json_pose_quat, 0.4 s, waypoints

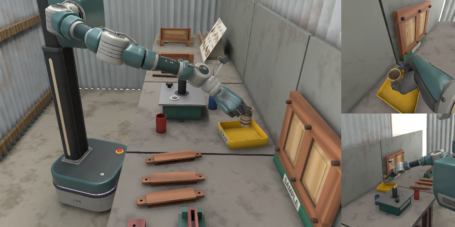R 831 -191 122, 56 44 -70, 62 -79 0, 21, tips 15 21 124, 14 70 125, 7 45 63, -10 42 56, -22 41 51. Base. Camera 827 -1179 634, -24 84 -48, 96 29 1
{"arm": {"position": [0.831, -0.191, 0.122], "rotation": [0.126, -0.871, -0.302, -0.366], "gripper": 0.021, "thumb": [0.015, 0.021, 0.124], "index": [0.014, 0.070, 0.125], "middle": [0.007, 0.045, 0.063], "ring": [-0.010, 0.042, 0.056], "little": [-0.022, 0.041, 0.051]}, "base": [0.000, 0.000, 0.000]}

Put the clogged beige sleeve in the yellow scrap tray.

{"arm": {"position": [0.832, -0.191, 0.074], "rotation": [0.125, -0.871, -0.303, -0.366], "gripper": 0.006, "thumb": [0.017, 0.044, 0.118], "index": [0.018, 0.047, 0.118], "little": [-0.021, 0.041, 0.051]}}
